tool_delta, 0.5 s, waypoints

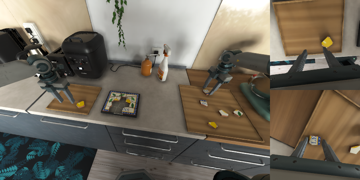R 527 548 526, -1 100 0, 20 0 -98, 57. L -421 513 401, 0 100 0, 100 0 -8, 63. Base. Head -6 46. Camera 586, 0 72 69, 100 0 0

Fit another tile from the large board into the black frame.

R500499510500500500465 L500500500 B500500500 E501500
